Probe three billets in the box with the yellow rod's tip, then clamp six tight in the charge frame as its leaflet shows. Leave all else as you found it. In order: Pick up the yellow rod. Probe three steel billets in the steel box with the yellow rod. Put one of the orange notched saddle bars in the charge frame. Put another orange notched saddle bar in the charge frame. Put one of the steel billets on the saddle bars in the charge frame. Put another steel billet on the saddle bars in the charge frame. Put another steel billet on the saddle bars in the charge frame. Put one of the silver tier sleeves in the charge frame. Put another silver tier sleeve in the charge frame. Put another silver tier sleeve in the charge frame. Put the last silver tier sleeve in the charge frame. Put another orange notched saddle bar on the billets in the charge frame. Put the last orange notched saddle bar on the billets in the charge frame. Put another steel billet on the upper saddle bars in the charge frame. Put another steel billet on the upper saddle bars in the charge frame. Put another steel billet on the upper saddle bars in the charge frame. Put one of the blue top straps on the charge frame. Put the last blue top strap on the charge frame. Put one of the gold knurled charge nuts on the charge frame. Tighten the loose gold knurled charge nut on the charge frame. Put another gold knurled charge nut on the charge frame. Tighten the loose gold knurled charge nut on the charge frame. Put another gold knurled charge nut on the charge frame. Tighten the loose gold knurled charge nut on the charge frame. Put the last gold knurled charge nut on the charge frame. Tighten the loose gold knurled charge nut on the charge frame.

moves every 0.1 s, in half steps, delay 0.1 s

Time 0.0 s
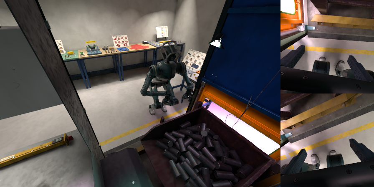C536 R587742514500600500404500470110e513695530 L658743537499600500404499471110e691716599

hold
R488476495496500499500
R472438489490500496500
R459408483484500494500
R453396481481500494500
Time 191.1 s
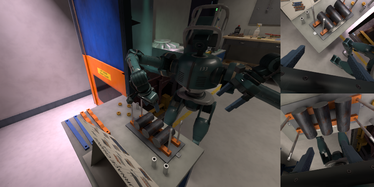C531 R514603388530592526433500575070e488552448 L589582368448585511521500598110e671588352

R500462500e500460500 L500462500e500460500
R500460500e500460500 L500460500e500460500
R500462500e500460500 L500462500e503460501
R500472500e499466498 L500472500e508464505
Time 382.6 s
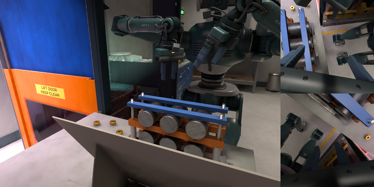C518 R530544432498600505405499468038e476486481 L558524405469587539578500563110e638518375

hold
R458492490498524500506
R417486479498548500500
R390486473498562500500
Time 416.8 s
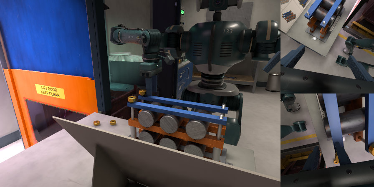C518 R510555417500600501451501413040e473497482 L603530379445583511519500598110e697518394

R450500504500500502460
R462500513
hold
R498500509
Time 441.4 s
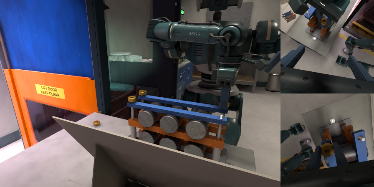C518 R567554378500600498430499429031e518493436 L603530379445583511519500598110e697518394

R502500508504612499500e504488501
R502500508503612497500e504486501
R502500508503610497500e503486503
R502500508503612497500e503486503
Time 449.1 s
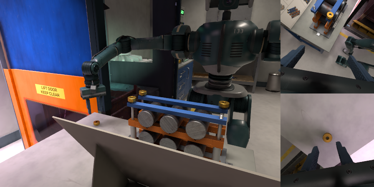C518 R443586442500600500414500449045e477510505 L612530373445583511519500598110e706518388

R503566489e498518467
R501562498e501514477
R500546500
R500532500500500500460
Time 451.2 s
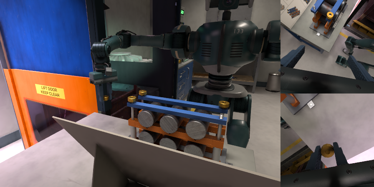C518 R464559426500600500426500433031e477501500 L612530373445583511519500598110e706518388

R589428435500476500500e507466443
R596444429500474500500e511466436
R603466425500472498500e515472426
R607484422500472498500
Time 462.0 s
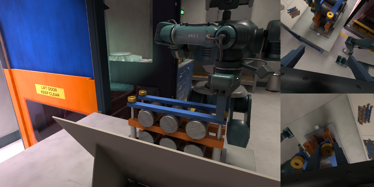C518 R557555360500600499441500420031e526498429 L612530373445583511519500598110e706518388

hold
hold
hold
R500500500500520500500
R500500500500540500500
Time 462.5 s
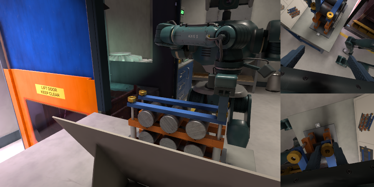C518 R557555360500600499449500414031e526499429 L612530373445583511519500598110e706518388

R500500500500552500500
R500500500500554500500e500490502
R500500500500554500500
R500500502500550500500
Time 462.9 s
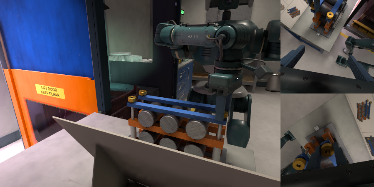C518 R557555360500600499422499437031e526497429 L612530373445583511519500598110e706518388

R500500502500536500500
hold
hold
hold
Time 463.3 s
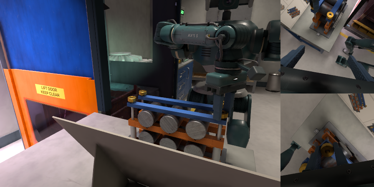C518 R557555360500600499412499452031e526497429 L612530373445583511519500598110e706518388

R502500500502504500511
hold
hold
hold
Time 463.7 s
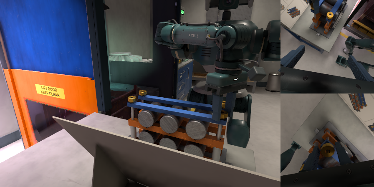C518 R558555360500600499411500454042e527498429 L612530373445583511519500598110e706518388

R500478500
R498438500
R498412515498500500540
R498412542500500498540e465446527
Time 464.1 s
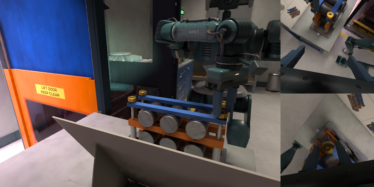C518 R557546360500600499411500454042e526492430 L612530373445583511519500598110e706518388

R497434571500498498540e442448541
R494456594500500500538
R492470609
R491476615502500500500
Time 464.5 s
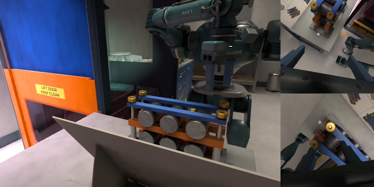C518 R556534377500600498411499454074e511483441 L612530373445583511519500598110e706518388

R493478615e438476565
R493478615e444476567
R493480607e454482563
R495484588
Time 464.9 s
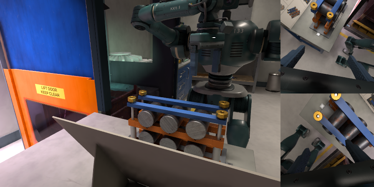C518 R555529401500600498411499454090e499479455 L612530373445583511519500598110e706518388

R496488559
R498496527
hold
hold
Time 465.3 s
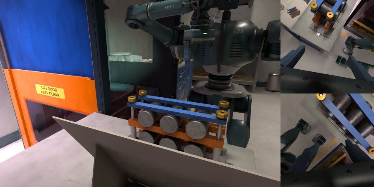C518 R554527411500600499411499454090e496478460 L612530373445583511519500598110e706518388

R500500500
hold
hold
R502498500
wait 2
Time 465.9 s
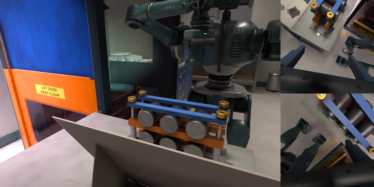C518 R554527411500600499411500454090e496478459 L612530373445583511519500598110e706518388

hold
hold
hold
hold
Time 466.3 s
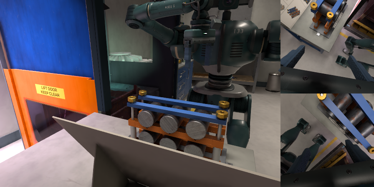C518 R554527411500600499411500454090e496478459 L612530373445583511519500598110e706518388

hold
hold
hold
hold
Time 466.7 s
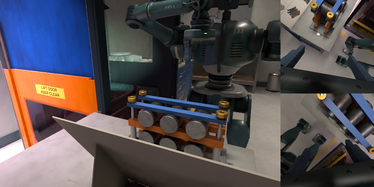C518 R554527411500600499411500454090e496478459 L612530373445583511519500598110e706518388

done
